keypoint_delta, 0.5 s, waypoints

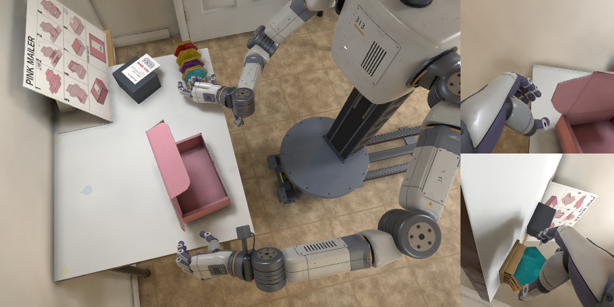R -133 904 671, -31 31 90, -94 0 -33, 96, tips 15 -13 123, 24 105 124, 6 106 125, -10 40 66, -21 39 60. L -112 823 117, -45 66 60, 85 12 51, 43, tips 15 -18 124, 21 -76 125, 4 -75 125, -13 -76 121, -28 -78 109. Camera 1761, -2 92 40, 100 2 0

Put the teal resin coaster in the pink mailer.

R492508528500500499500500499t500500500i500500500m500500500r500500501l501500500 L500499500504502502497502497t500500500i500500500l500500499
